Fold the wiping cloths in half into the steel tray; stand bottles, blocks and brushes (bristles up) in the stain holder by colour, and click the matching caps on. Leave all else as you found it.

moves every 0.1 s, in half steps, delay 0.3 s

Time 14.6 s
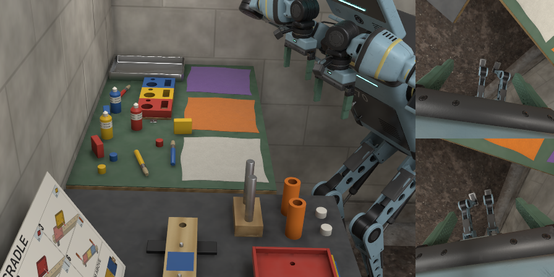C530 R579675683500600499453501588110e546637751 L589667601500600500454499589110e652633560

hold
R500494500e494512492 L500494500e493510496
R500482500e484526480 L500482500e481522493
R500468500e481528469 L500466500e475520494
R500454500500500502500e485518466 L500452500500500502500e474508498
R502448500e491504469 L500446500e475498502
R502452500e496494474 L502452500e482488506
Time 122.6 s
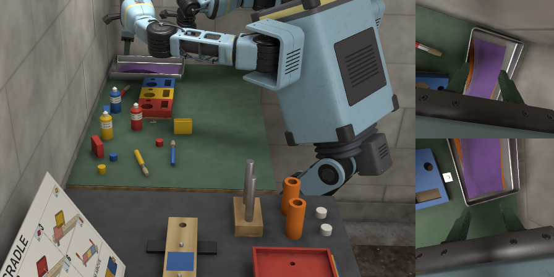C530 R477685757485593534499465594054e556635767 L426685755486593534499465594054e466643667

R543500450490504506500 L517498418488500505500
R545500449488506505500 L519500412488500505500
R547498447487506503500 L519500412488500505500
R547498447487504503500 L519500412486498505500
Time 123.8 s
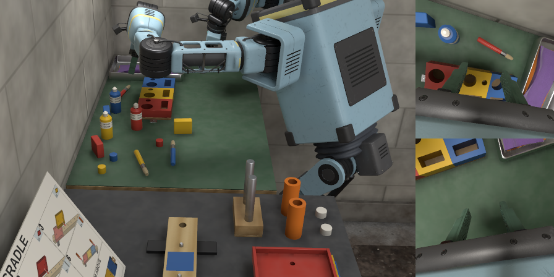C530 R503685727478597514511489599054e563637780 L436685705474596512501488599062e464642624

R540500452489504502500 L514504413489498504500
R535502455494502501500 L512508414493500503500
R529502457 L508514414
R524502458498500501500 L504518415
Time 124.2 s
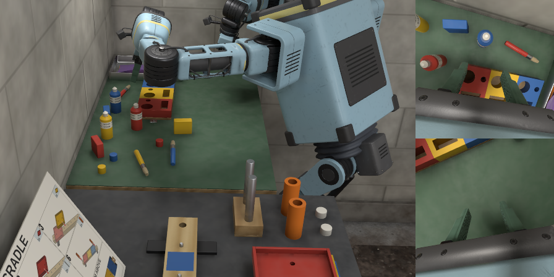C530 R513684716475597506515498599054e563638780 L440685686470595503501498600062e469642610

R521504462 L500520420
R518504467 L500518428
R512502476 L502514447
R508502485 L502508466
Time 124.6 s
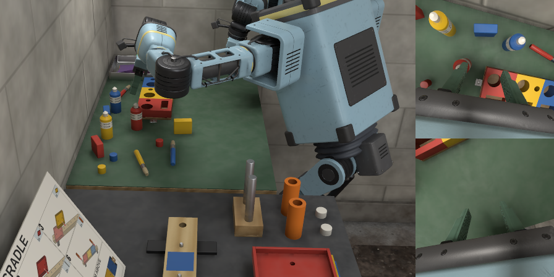C530 R519685707474596504516500599054e561639777 L441688667469595501501499600062e478643594

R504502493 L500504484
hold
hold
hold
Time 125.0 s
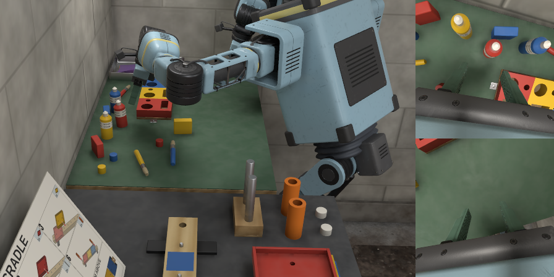C530 R522686702474597504516500599054e559639773 L441691656469595501501500600062e486643584

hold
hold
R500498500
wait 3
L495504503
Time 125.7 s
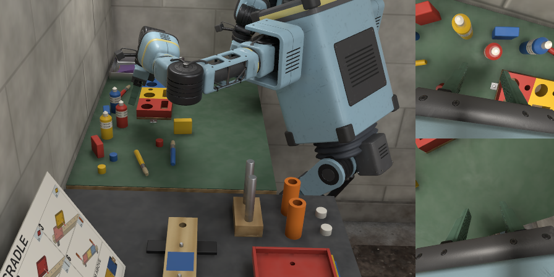C530 R522686702474597504516500599054e559639773 L441691656469595501501500600062e486643584

L488508505
L477514509
L469518511498500500500
L468522513
L469524511
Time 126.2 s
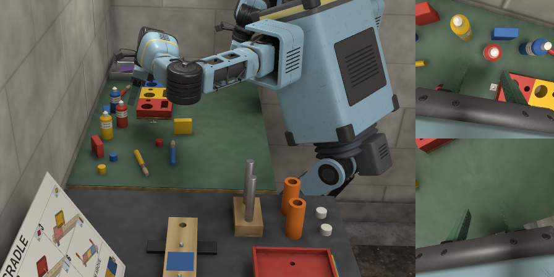C530 R522685702474597504516500599054e559639773 L440692657469595501501500600062e485643584

L476526507
L485530505
L491532502
L492532500
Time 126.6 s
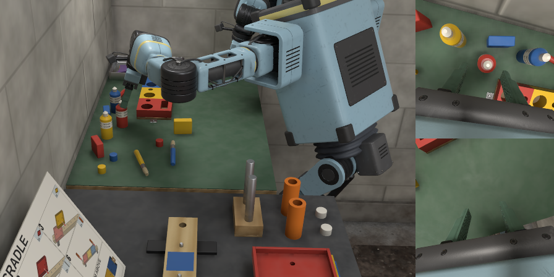C530 R521685702474597504516500599054e559639773 L433696659469595500501501600062e482644589

L494532499
L496530501
L496522501
L498512500
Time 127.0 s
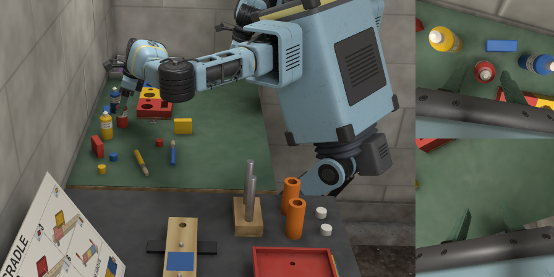C530 R522685702474597504516500599054e559639773 L431703660469595500501501600062e480645590

L498506500
hold
L500500500
hold
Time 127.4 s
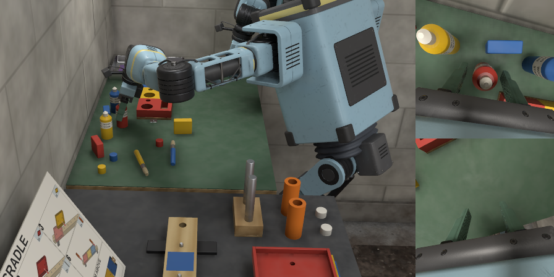C530 R521685702474597504516500599054e559639773 L430708660469595500501501600062e480645591

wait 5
L498500500500500500494
hold
L500500500500500500494
hold
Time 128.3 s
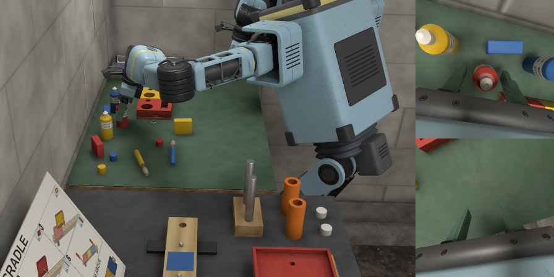C530 R521685702474597504516500599054e559639773 L430708660469595500501500600061e480645591

L500500500500500500494
hold
L500500500500500500494
hold
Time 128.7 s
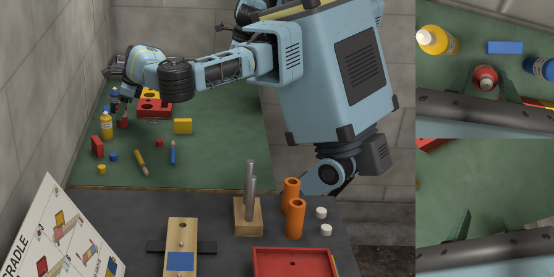C530 R521685702474597504516500599054e559639773 L429708660469595500501500600044e480645591

L500500500500500500494
hold
hold
hold
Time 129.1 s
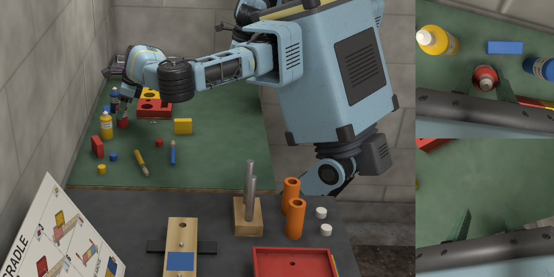C530 R521685702474597504516500599054e559639773 L429708660469595500501500600037e480645591

L500500500500500500494
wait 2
L500494500
L500486500
L500472500
L500462500
L501458502
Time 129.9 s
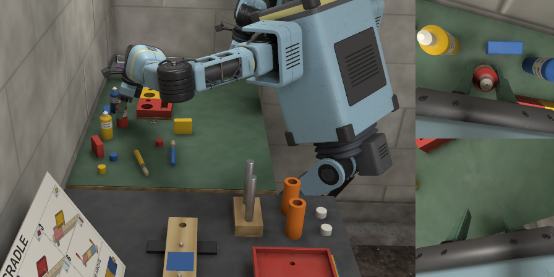C530 R521685702474597504516500599054e559639773 L429707660469595500501500600036e480645591

L503460505
L511466513
L521476523
L533488534
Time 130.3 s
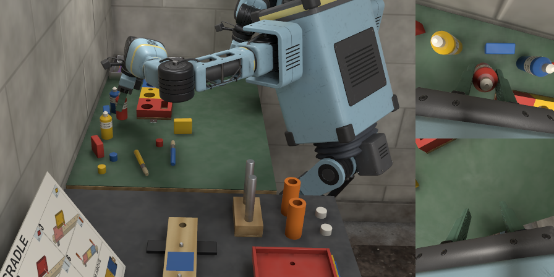C530 R521685702474597504516500599054e559639773 L430699660469595500501500600036e480644590

L539496542e483496521
Re499506498 L543498545e482494524
L543498545e481496528
L543500545e481502530
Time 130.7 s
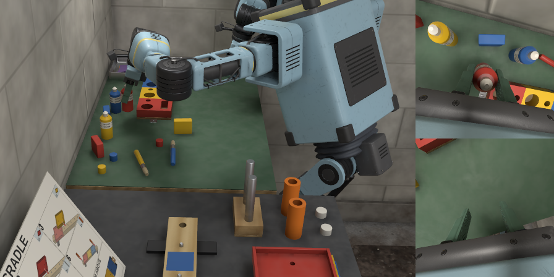C530 R521685702474597504516500599054e559639773 L435695666469595500501500600036e479644592

L541500543e480498532
L533506534
L523508524
L512508511
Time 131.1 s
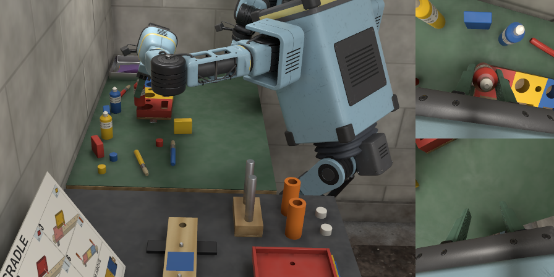C530 R521685702474597504516500599054e559639773 L445695676469595500501501600036e475643598

L503506503
hold
hold
hold
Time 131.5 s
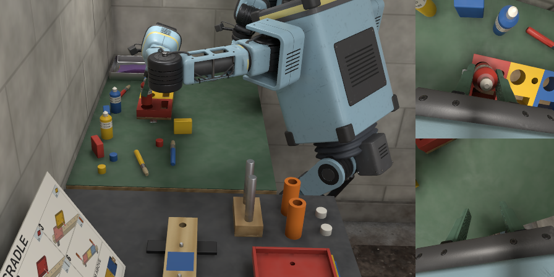C530 R521685702474597504516500599054e559640773 L449696680469595500501501600036e472643603

L498502500
L498506500
L500510498
L500510498
L500510500
L500510500
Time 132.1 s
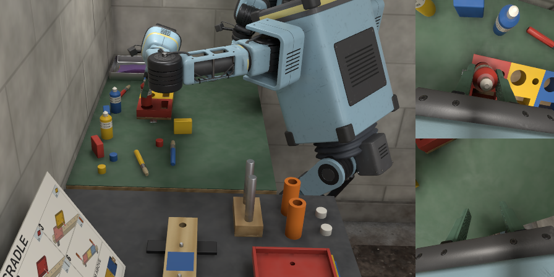C530 R521685702474597504516500599054e559640773 L448697680469595500501501600036e472644603

L500510500
L500510500
L500510500
L500510500
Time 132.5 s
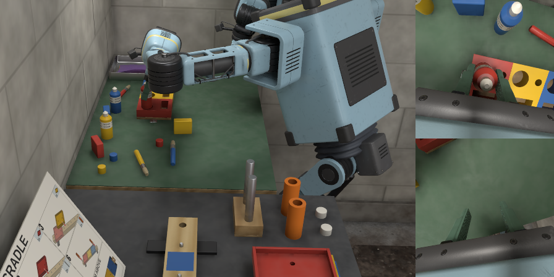C530 R521685702474597504516500599054e559640773 L448700680469595500501501600036e472644603

L500510500
L500510500
L500510500
L500510500
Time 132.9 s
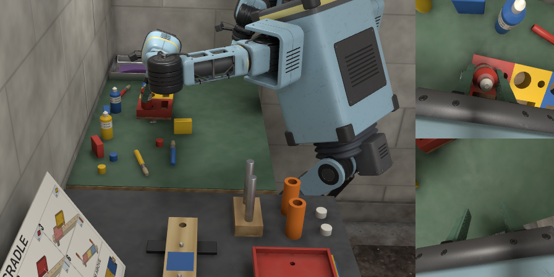C530 R521685702474597504516500599054e559640773 L448702680469595500501501600036e472645603

L500512500
L500510500
L502510500
L502510500
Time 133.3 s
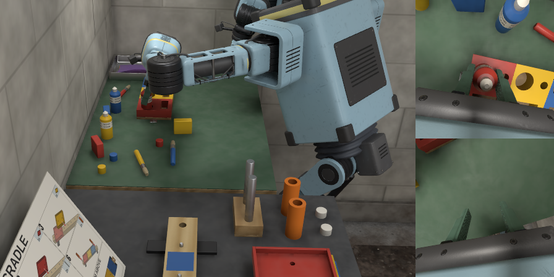C530 R521685702474597504516500599054e559640773 L448704680469595500501501600036e472646603

L500500500
hold
hold
hold
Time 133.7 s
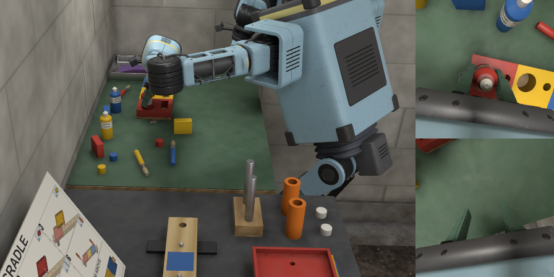C530 R522685702474597504516500599054e559640773 L448706680469595500501500600036e472646603

hold
hold
L500500500500500500523
hold
hold
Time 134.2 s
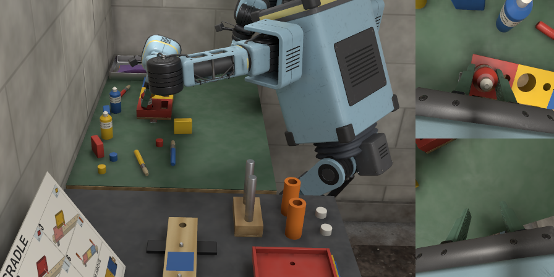C530 R522685702474597504516500599054e559640773 L448706680469595500501501600036e472646603

hold
hold
hold
L500492500
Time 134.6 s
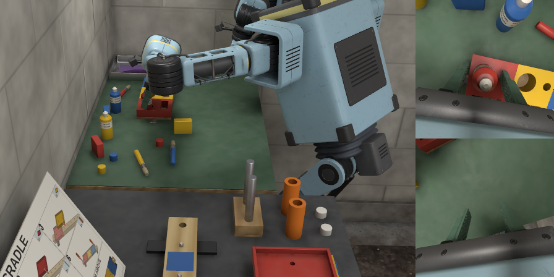C530 R521685702474597504516500599054e559640773 L448706680469595500501501600059e472646603

L500480500
L500462500
L500448500
L500440500
L499440498
L492448490
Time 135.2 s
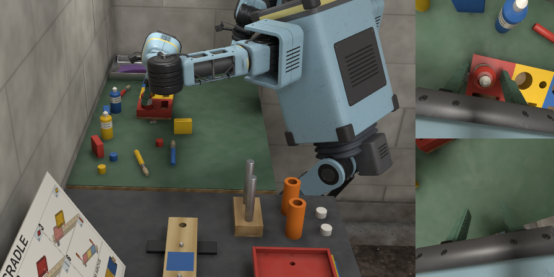C530 R521685702474597504516500599054e559640773 L448702680469595500501500600059e472645603

L483458477
L471476456
L460492441
L456500432
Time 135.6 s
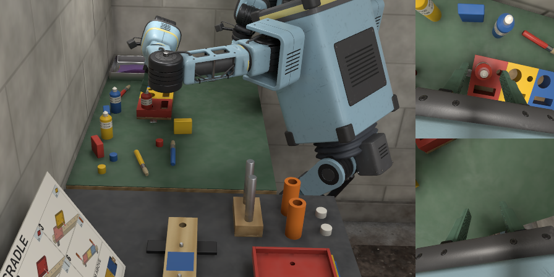C530 R522685702474597504516500599054e559640773 L448689679469595500501500600059e473642602

L453502429
L453502427
L453502427
L453502427
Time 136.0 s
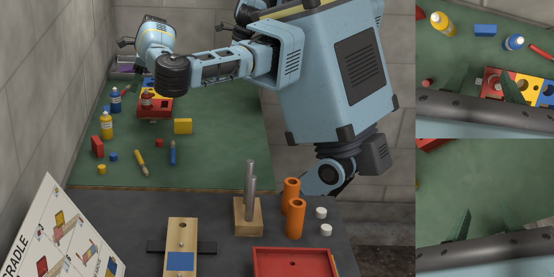C530 R521685702474597504516500599054e559640773 L440686667469595500501500600059e478642593

L453504429
L459508437
L465514449
L478526470
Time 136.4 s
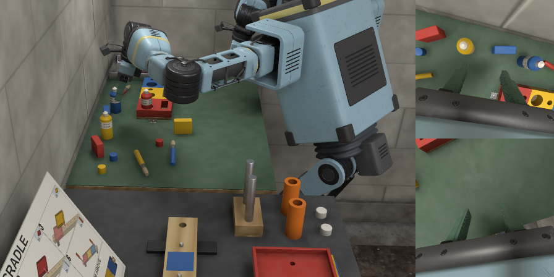C530 R522685702474597504516500599054e559640773 L430686651469595500501500600059e485642584

L492534490
L498528500500500500500
L500518502
hold
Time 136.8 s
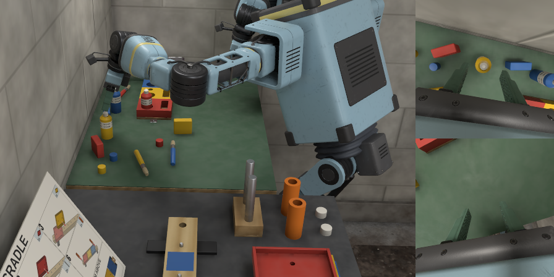C530 R522685702474597504516500599054e559640773 L422690641469595500501500600059e489642581

hold
L500500500
hold
L500502500
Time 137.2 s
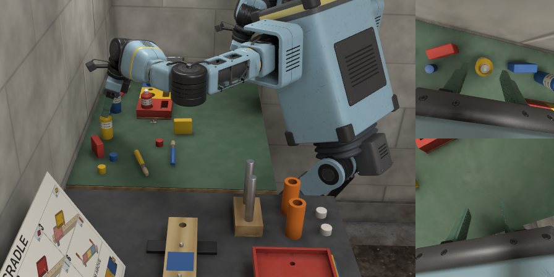C530 R521685702474597504516500599054e559640773 L422694641469595500501500600059e489642581

L500506500
L498510500
L496520501
L494528501
L494534501
L494536499
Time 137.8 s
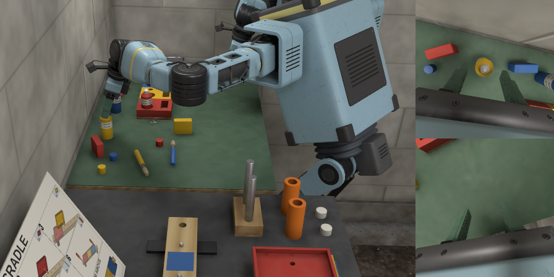C530 R522685702474597504516500599054e559640773 L422696641469595500501500600059e489642581

L494534499
L496532501
L496524501
L498514500
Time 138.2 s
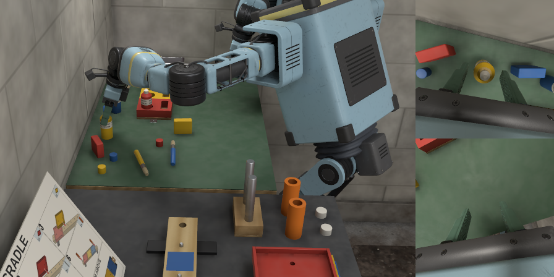C530 R521685702474597504516500599054e559640773 L420703641469595500501500600059e488643582

L500506500
L500502500
hold
hold
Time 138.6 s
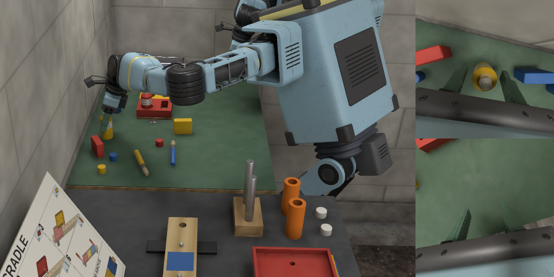C530 R521685702474597504516500599054e559640773 L420708641469595500501500600059e487643583

L500500500500500500494
hold
L500500500500500500494
hold
L500500500500500500494
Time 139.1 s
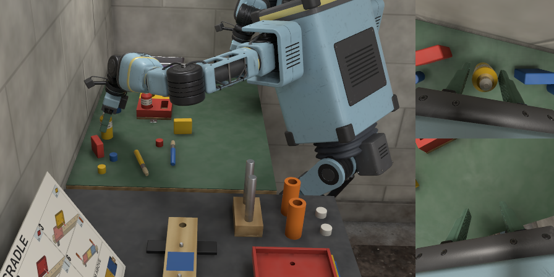C530 R521685702474597504516500599054e559640773 L420708641469595500501500600053e487643583

hold
L500500500500500500494
hold
L500500500500500500494
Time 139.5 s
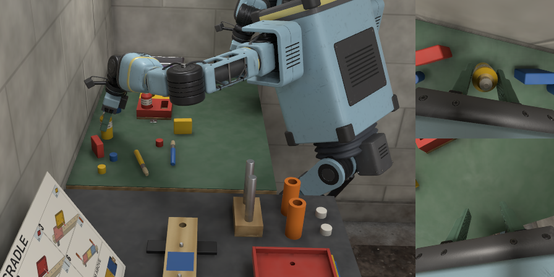C530 R521685702474597504516500599054e559640773 L420708641469595500501500600041e487643583

hold
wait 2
L500492500
L502480500
L502462500
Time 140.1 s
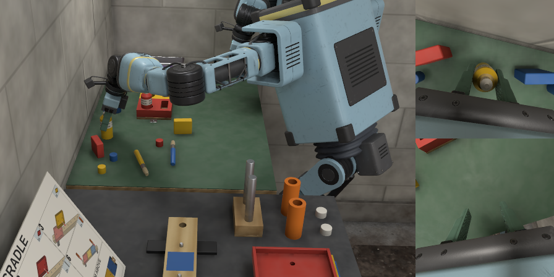C530 R522685702474597504516500599054e559640773 L420708641469595500501500600036e487643583

L504446501
L504438499
L504436499
L504436501
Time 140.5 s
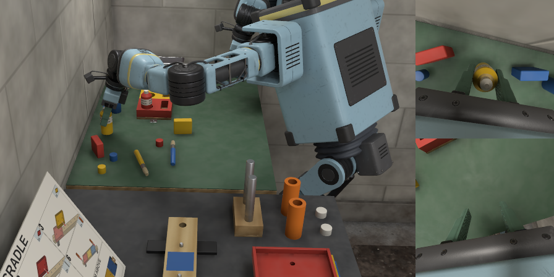C530 R521685702474597504516500599054e559640773 L420702641469595500501500600036e487643582

L503436503
L506442508
L510450517
L518466537
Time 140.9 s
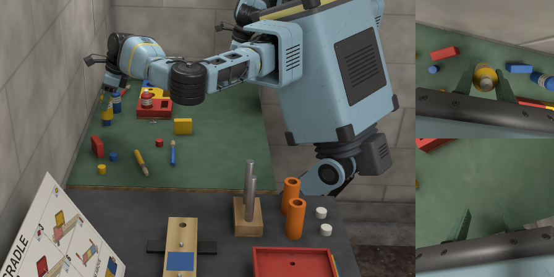C530 R521685702474597504516500599054e559640773 L421688641469595501501500600036e488642581

L524480555
L528492566
L530496573
L534498576
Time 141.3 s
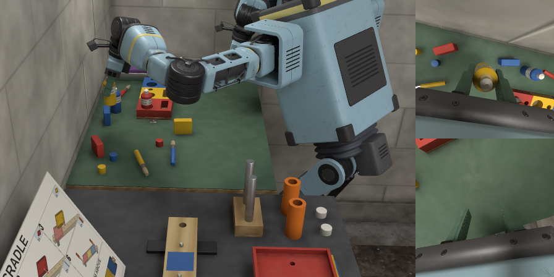C530 R522685702474597504516500599054e559640773 L424679646469595501501500600036e486641583

L534500576
L534500576e464496547
L532498575e468496550
L532496575
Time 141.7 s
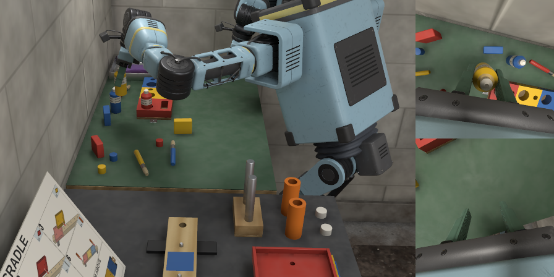C530 R521685702474597504516500599054e559640773 L431678662469595500501500600036e479642591

L534500574
L534498576502500500500
L532498575
L532500575
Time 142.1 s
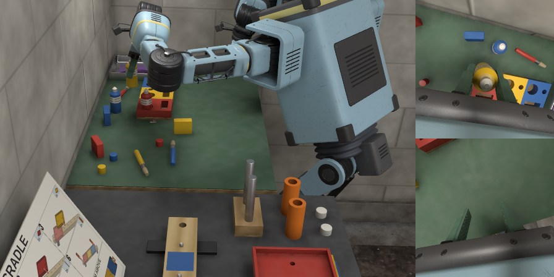C530 R522685702474597504516500599054e559640773 L438678679469595500501500600036e472642603

L531502571
L526510557
L519520541
L511532523
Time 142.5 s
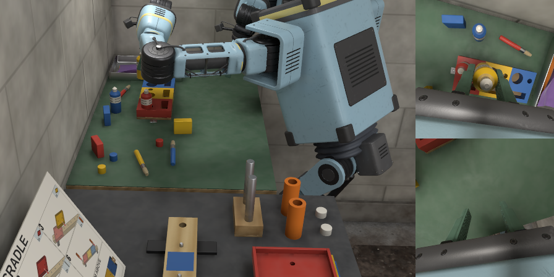C530 R521685702474597504516500599054e559640773 L446678695469595501501500600036e466643617

L504540509e500508502
L502544500
L500546498
L500546500
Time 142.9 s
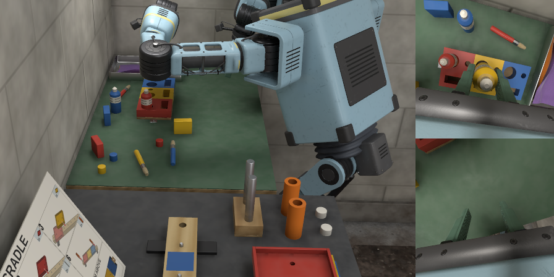C530 R522685702474597504516500599054e559640773 L449683703469595500501500600036e464644626

L500540500
L500530500
L500518500
L500508500
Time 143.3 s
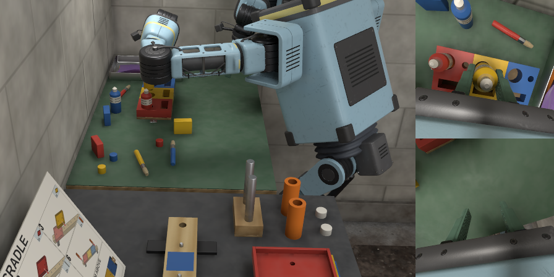C530 R521686702474597504516500599054e559640773 L449693703469595501501500600036e464647625

hold
hold
L500500500
L500504500
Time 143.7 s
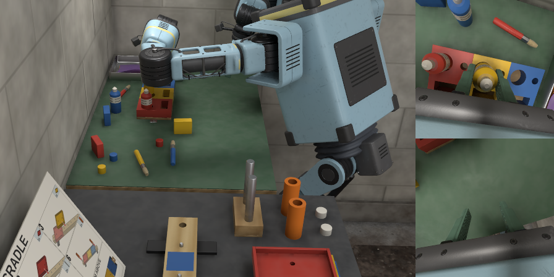C530 R521685702474597504516500599054e559640773 L449697703469595501501500600036e464649625

L500508500
L500510500
L500510500
L500510500
L500510500
L500512500
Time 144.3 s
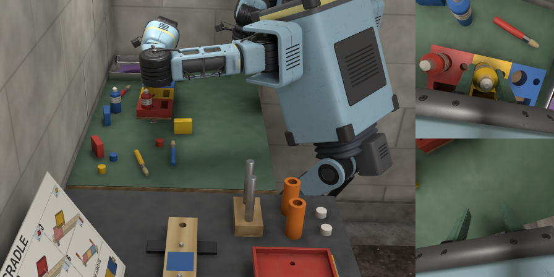C530 R521685702474597504516500599054e559640773 L449698703469595501501500600036e464650625

L502512500
L502510500
L500508500
L500510500
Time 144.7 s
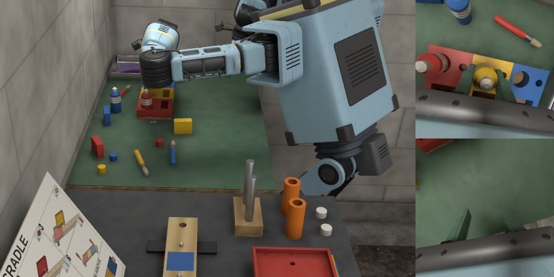C530 R521685702474597504516500599054e559640773 L449701703469595501501500600036e464651625

L500510500
L500510500
L500510500
L500510500
